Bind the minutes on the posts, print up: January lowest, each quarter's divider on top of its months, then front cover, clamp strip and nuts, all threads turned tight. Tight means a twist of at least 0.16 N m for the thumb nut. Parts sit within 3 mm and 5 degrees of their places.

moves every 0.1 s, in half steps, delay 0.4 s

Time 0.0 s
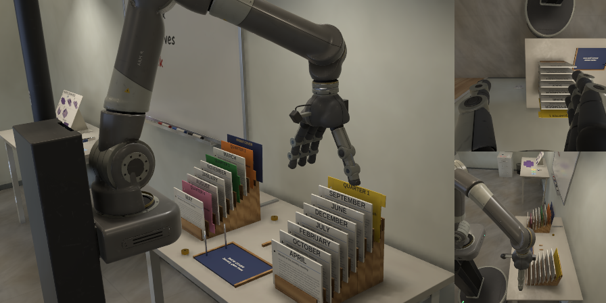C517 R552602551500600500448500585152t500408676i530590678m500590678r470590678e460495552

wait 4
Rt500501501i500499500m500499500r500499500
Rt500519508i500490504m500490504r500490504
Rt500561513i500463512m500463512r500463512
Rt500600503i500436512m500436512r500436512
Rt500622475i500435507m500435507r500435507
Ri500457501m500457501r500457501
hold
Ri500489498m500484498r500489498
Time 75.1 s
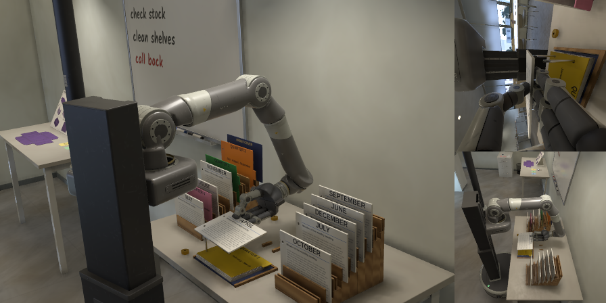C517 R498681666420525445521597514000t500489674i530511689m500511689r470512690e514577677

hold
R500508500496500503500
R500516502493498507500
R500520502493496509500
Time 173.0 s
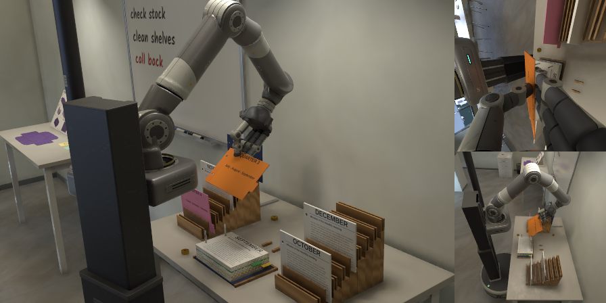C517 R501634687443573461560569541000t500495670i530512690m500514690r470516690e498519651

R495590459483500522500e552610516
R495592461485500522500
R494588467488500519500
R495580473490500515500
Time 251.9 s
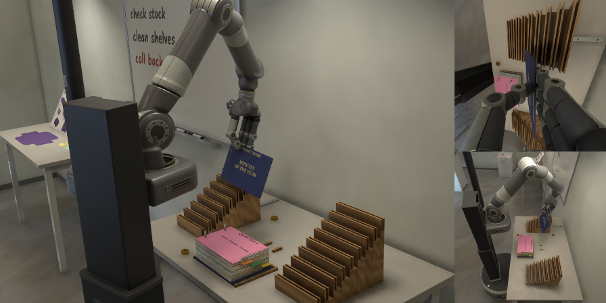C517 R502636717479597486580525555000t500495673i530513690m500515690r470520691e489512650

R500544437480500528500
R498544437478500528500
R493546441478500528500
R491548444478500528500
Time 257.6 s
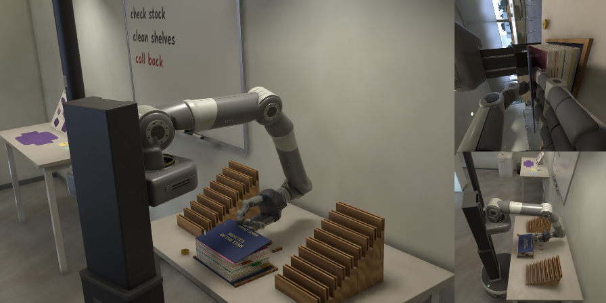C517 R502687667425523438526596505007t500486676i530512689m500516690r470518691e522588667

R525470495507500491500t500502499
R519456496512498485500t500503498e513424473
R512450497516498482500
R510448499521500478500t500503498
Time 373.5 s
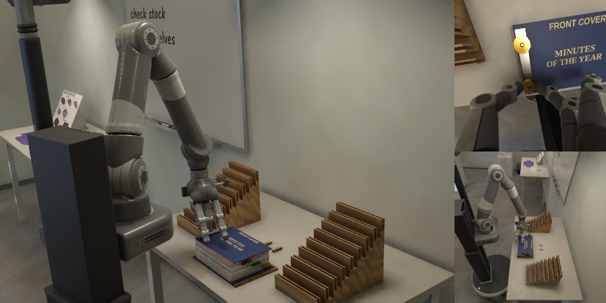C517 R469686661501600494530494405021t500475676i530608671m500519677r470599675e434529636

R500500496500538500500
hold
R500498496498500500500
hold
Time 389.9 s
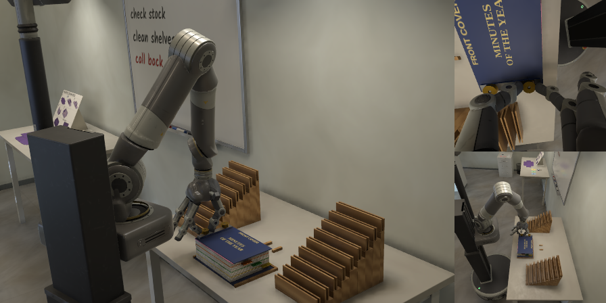C517 R468686661494600497411494455023t500474676i530604673m500520677r470606671e474536607

R500500500500610500500
R500500500500610500500
R500500500500608500500
R500500500500606500500
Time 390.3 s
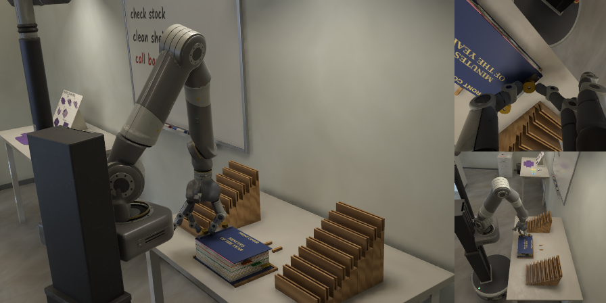C517 R468686661495600501406494533023t500474676i530605672m500520677r470599675e467532610

R500500500500604500500
R500498500500604500500
R500500500498604500500
R500500500498604500500
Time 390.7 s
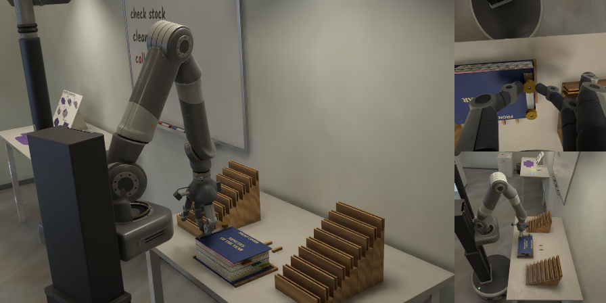C517 R469686661498600505462494592023t500474676i530605672m500520677r470599675e458529615

R500498498500604498500
R500500498500604498500
R500500498500606500500
R500500498500608500500
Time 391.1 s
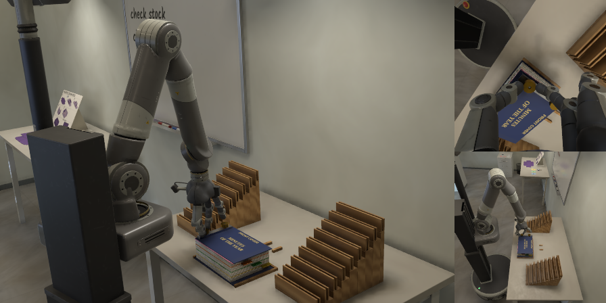C517 R469686661502600505541495591023t500475676i530605672m500521677r470599675e450528621

R500500498498598500500
R500500498498582500500
R500502498500554500500
R500508498500522500500
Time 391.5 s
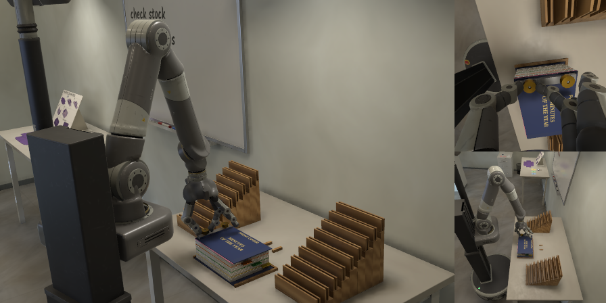C517 R469686661505600502595495532023t500475676i530605672m500521677r470599675e443527626

R500508498
hold
R500506498
hold
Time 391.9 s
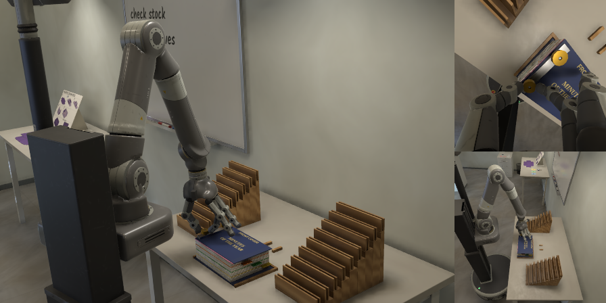C517 R469687661505600498596495471023t500475676i530605672m500521677r470599675e439528630

hold
Rt500515495i500504497m500479492r500502498
Rt500521492m500470486
Rm500469486r500500499
Rt500521492i500504497r500496502
R500506498500516500500i500504497r500495502
R500506498500540500500e499504510
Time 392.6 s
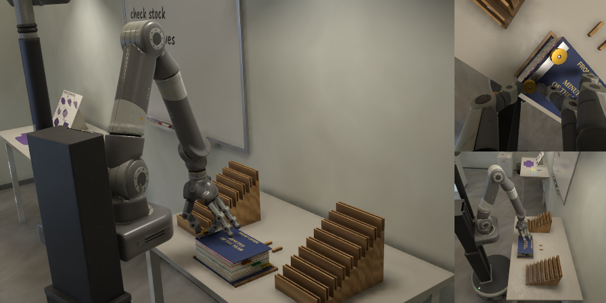C517 R469687661505600498595495469022t500475675i530605672m500521677r470599675e439528631

R500506498500564500500
R502504498498582500500
R502504500498582498500
R502504500500572498500
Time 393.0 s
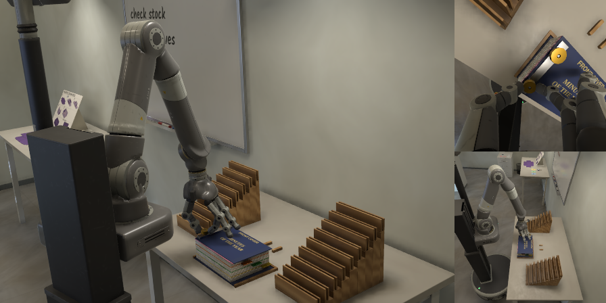C517 R469687661505600498593495464021t500476675i530603673m500520677r470597675e439528631

R500502498500548500500
R500502498500520500500
hold
hold
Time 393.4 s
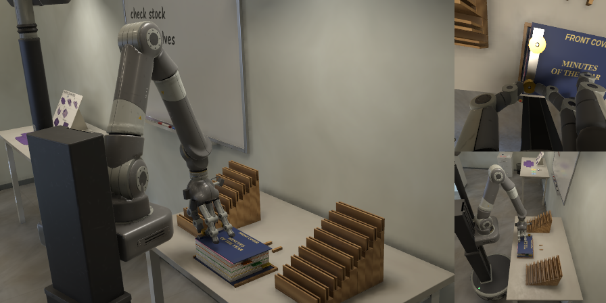C517 R469687661503600495560494420019t500476675i530602674m500519676r470595676e436529635

hold
hold
hold
R502502498500516500500
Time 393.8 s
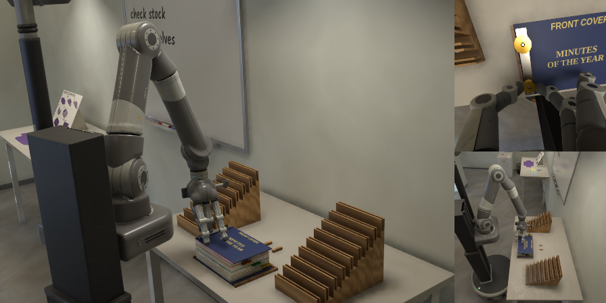C517 R468687661502600495541494409019t500476675i530602674m500519677r470595676e435529636

R502502498500530500500
R500502498498534500500
R500502498498534500500
R500502498500522500500
hold
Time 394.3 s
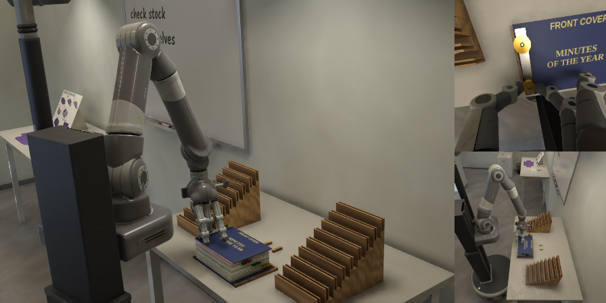C517 R469687661502600495537494407019t500476675i530602674m500519677r470595676e434529636

hold
hold
hold
hold
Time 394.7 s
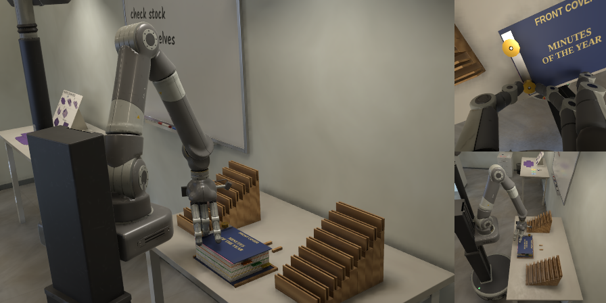C517 R469687661501600494517494402020t500476675i530602674m500519677r470595676e433530637

Rt500511496i500503498m500485494
Rt500501500i500501500m500499500
Rt500498500m500501500
Rt500497500i500501499m500502500
Rt500497500m500503500
Rm500504500r500502499
Rt500498500i500502499m500504500r500505498
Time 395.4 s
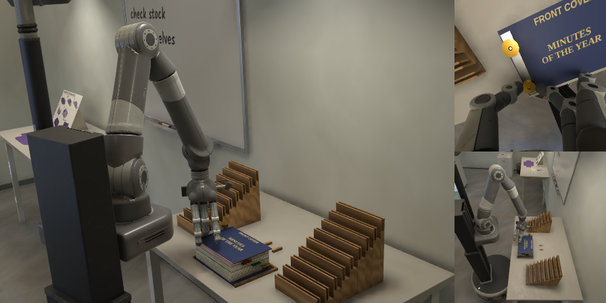C517 R468687661501600494517494402023t500474675i530602674m500520677r470595676e433530637

Ri500501500
Ri500501500r500504498
Rt500501500i500511493m500501501r500513493
R500500500500486500500t500501500i500510493m500502501r500518489
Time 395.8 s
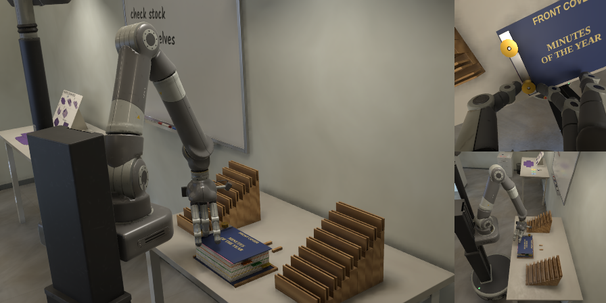C517 R469688661501600494516494401029t500471676i530602674m500524677r470596676e433530638

R500500500500464500500t500501500i500515489r500518488
R500500500500444500500t500499500i500508494r500513490
R502500500500428500500t500499500i500509493m500501500r500509493
R502500500500420500500i500506494r500506495
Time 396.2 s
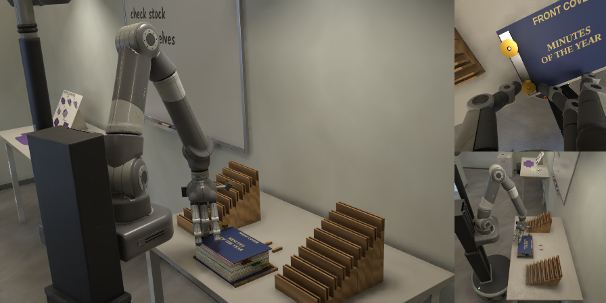C517 R469688661501600494517494402032t500470676i530608670m500526678r470606671e433530638

R500500500500418500500
R500500500500424500500i500505496
R500500500500436500500r500503497
R500500500500458502500
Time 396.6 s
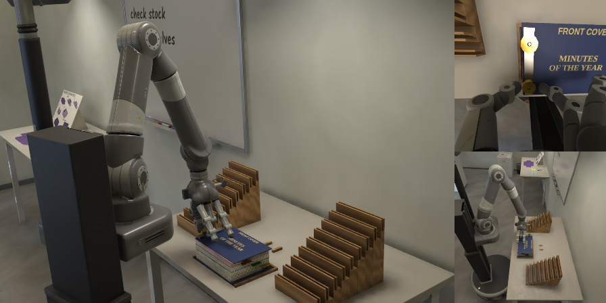C517 R469688661503600495560494420034t500470676i530620661m500527678r470623658e435529636

R500500500500482502500i500504496
hold
Ri500503497
Ri500503497
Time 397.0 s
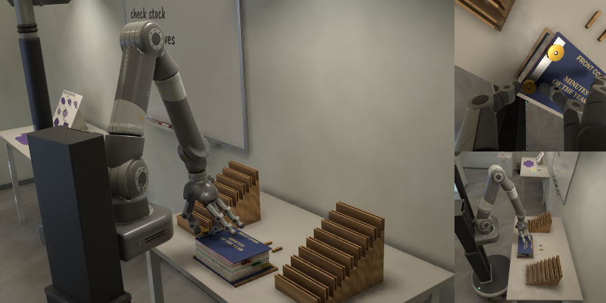C517 R469688661506600497591494459034t500470676i530621660m500528678r470622660e438529633

Rt500504500m500495500r500502498
hold
Rt500504500m500495500
Rt500504500m500495500
Rt500504500m500496500
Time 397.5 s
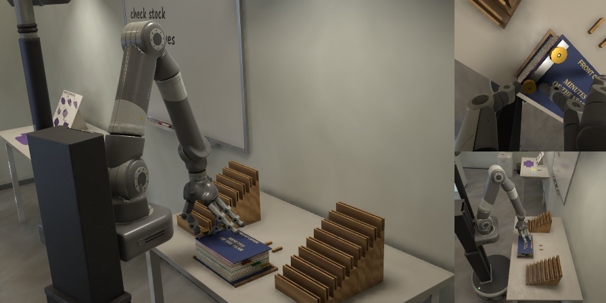C517 R469688661505600497594494467034t500470676i530621660m500528678r470622659e439528632

Rt500502500i500503497m500496499
Rt500510496i500501499m500485494r500500499
Rt500517493i500497502m500474488r500496503
Rt500520492i500494505m500471486r500493505
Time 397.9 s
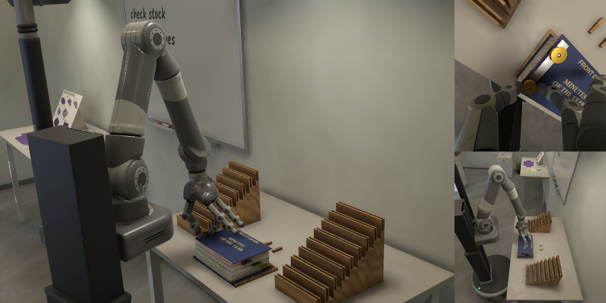C517 R469688661505600497594494466025t500474676i530621660m500522678r470621660e439528632

R500498500t500521492i500493505m500470486r500494505
Ri500495503r500496503
Ri500496503
R500496500500514500500i500494504r500498501e500498496
R498496498500540500500i500493504
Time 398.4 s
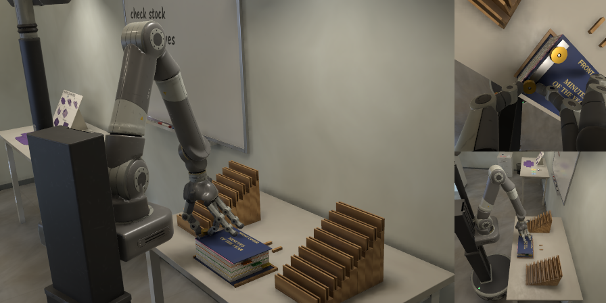C517 R469688661505600497594494466020t500476675i530615665m500519677r470614666e439529632

R498498498500564498500i500497502
R500498500500582498500i500498501r500496502
R500498500500584500500t500520492i500497501m500470486r500495503
R504498502500574500500t500519493i500498501m500474488r500495503
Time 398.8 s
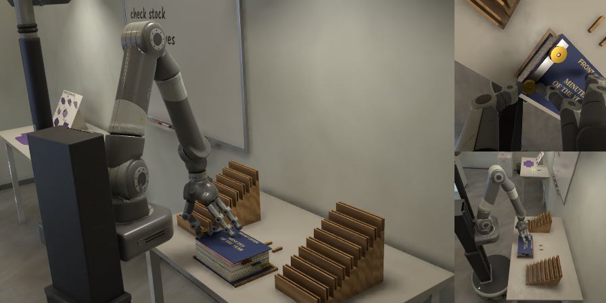C517 R469688661505600497592494462019t500476675i530609669m500519677r470609669e439529632

R507498505500552498500t500518493i500497501m500476489r500495503
Rt500517493i500496502m500478490
R513498506502506498500t500516494m500481491
Rt500514495i500496502m500484493
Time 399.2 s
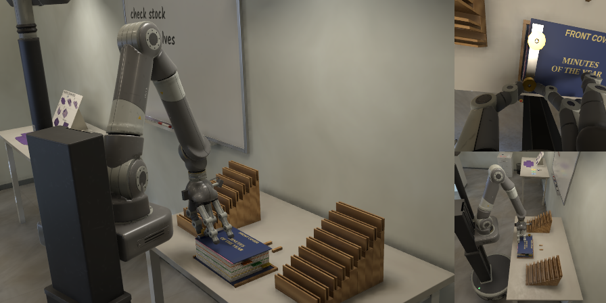C517 R467688660503600495558494419017t500476675i530604673m500517677r470605671e436529635

Ri500497501
Rt500512495i500497501m500485493
Rt500512496i500497501
Rm500486494
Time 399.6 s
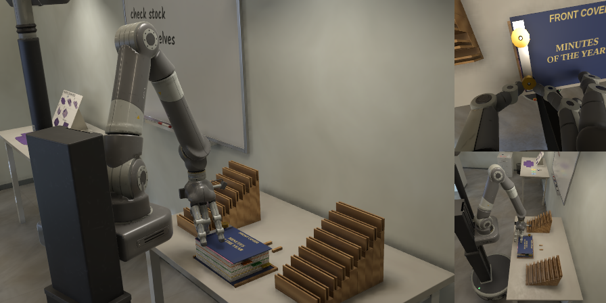C517 R466688660502600494538493408015t500477675i530600674m500515676r470601674e434529636

Rm500485494
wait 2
R515498506500514498500
R513498506500528498500
R514498504502534498500
R516498504502532498500t500512496m500487494
R516500502500520498500
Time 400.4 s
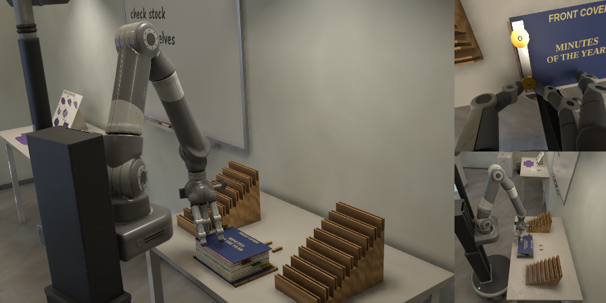C517 R467688660501600494538494408016t500476675i530595676m500515676r470601674e434529636

Rt500512496
hold
hold
hold
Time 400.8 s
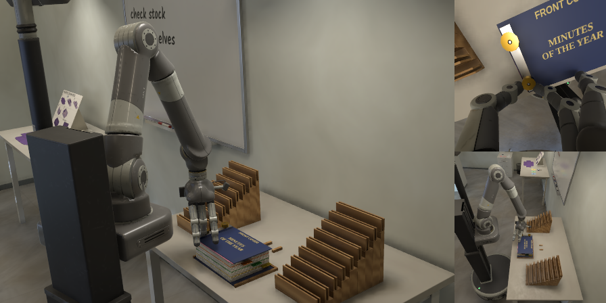C517 R467687660500600494518494402016t500475676i530595676m500515676r470601674e433530637

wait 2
Rt500507498m500492497
Rt500501500m500499500
Rt500498500m500501500
Rt500497500m500503500
Rt500497499m500503499
Rt500494499i500509496m500510500r500507496
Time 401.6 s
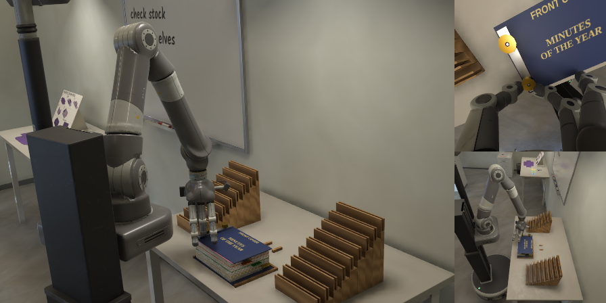C517 R467688660500600494513494401017t500475676i530595676m500516677r470601674e433530638

Rt500489499i500519490m500516500r500514491
R498500500i500519489m500513501r500518488
Rt500496500i500515490m500507501r500516488
Ri500510492
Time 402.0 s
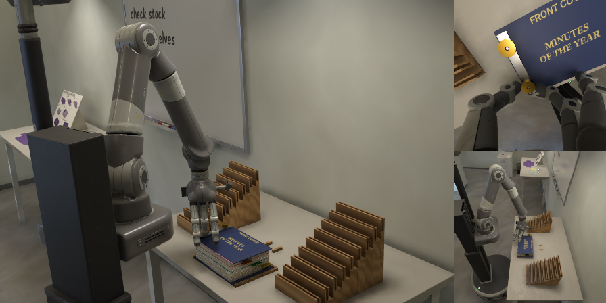C517 R468688660501600494512494401026t500471676i530595676m500520677r470601674e433530638

Rt500502500i500510492r500506494
Ri500507494r500504497
R502490500
R502476500
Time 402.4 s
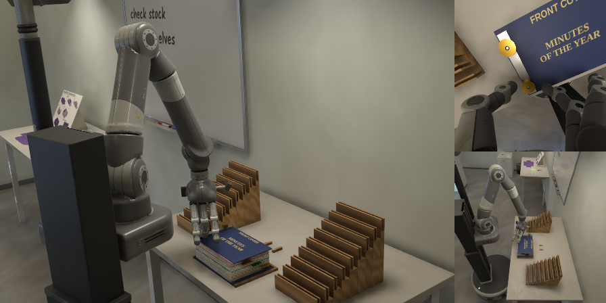C517 R468688660501600494513494401048t500462675i530614666m500534678r470618663e433530638

R502456500500496500500i500503497
R504436502500490500500
R507422505500486500500
R511416507500480500500
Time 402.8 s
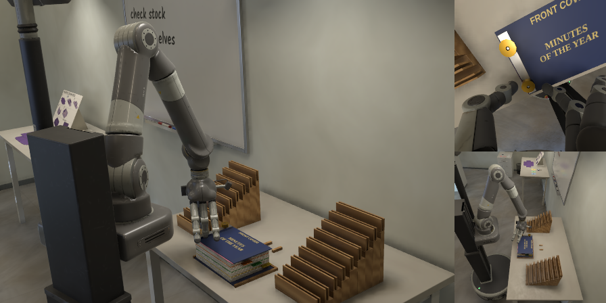C517 R468686661501600494513494401047t500463675i530622659m500534678r470624657e433530637

R513418510500478502500
R513428510498478502500
R511446507498482500500
R507464505500486500500
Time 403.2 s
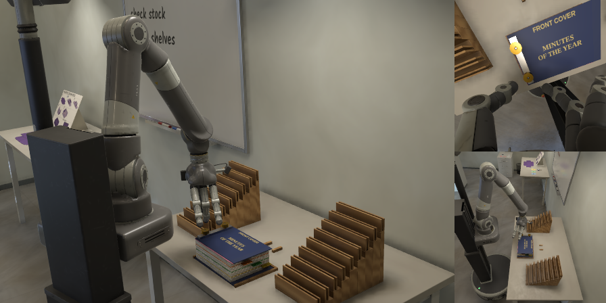C517 R470671661501600495521494402047t500463675i530622659m500534678r470624657e428524624

R505478505500492500500
hold
hold
hold
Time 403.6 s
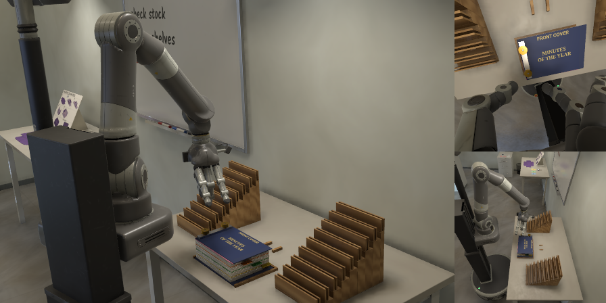C517 R472657663502600495536494407047t500463675i530622659m500534678r470624657e427521610

hold
hold
hold
hold
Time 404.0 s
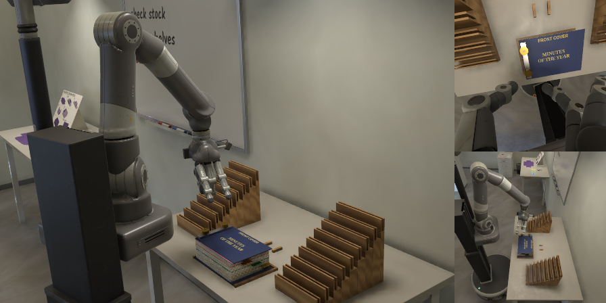C517 R472655663502600495538494408047t500463675i530622659m500534678r470624657e427520608

hold
hold
hold
hold
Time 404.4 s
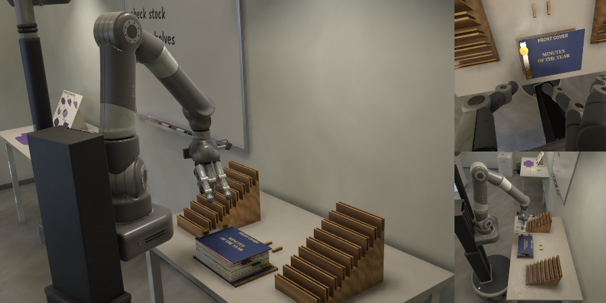C517 R472655663502600495538494408047t500463675i530622659m500534678r470624657e427520608

hold
hold
hold
hold
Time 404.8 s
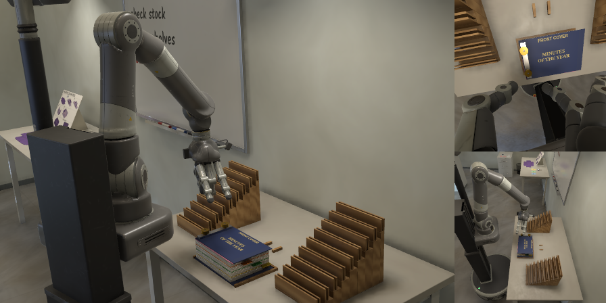C517 R472655663502600495538494407047t500463675i530622659m500534678r470624657e427520608

hold
hold
hold
hold
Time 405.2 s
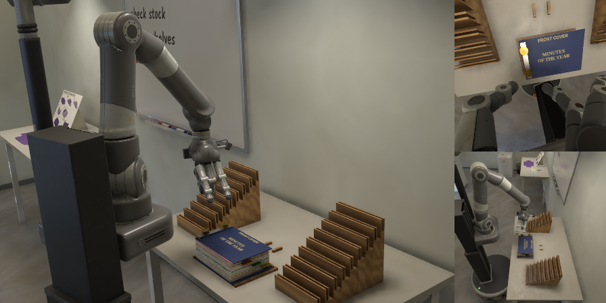C517 R472655663502600495538494407047t500463675i530622659m500534678r470624657e427520608

done
